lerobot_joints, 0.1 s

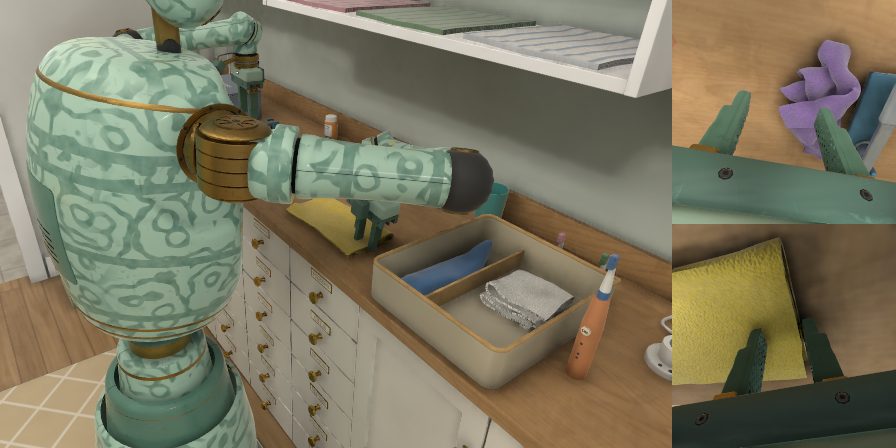R joints 96 40 -104 116 -121 82 51, 426 -124 20, -1 14 -99, 4 -99 -14, 34. L joints 97 78 -79 112 136 -122 71, 426 403 160, 0 -1 -100, 9 100 -1, 60. Torso joints 278. Base. Camera -200 -855 600, 52 70 -49, 81 -58 3
{"right_j1.pos": 95.9, "right_j2.pos": 39.9, "right_j3.pos": -103.7, "right_j4.pos": 115.9, "right_j5.pos": -121.3, "right_j6.pos": 81.5, "right_j7.pos": 51.2, "right_grip.pos": 31, "left_j1.pos": 97.5, "left_j2.pos": 78.1, "left_j3.pos": -78.5, "left_j4.pos": 112.2, "left_j5.pos": 135.6, "left_j6.pos": -121.8, "left_j7.pos": 71.3, "left_grip.pos": 54, "t1.pos": 278.0, "forward.pos": 0.0, "left.pos": 0.0, "turn_left.pos": 0.0}

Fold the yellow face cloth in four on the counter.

{"right_j1.pos": 95.5, "right_j2.pos": 39.8, "right_j3.pos": -103.8, "right_j4.pos": 115.6, "right_j5.pos": -121.5, "right_j6.pos": 81.2, "right_j7.pos": 51.2, "right_grip.pos": 31, "left_j1.pos": 97.5, "left_j2.pos": 78.1, "left_j3.pos": -78.5, "left_j4.pos": 112.1, "left_j5.pos": 135.6, "left_j6.pos": -121.8, "left_j7.pos": 71.3, "left_grip.pos": 54, "t1.pos": 277.9, "forward.pos": 0.0, "left.pos": 0.0, "turn_left.pos": 0.0}
